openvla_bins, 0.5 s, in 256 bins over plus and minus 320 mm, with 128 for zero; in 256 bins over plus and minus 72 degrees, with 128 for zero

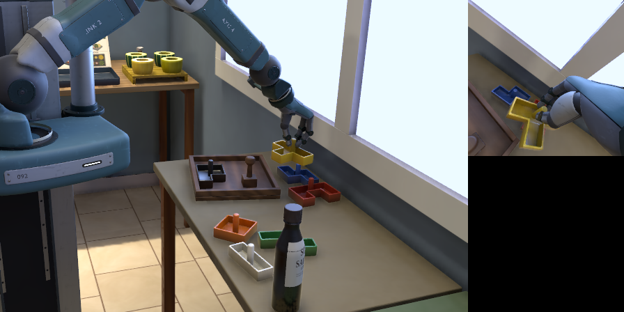R 156 -39 1512, -9 88 47, 94 -9 34, 6, tips 16 36 124, 24 56 125, 6 56 125. Base. Camera 647, 4 -94 -35

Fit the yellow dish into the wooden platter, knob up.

128 128 128 128 128 128 0 128 128 128 128 128 128 128 128 128 96 129 119
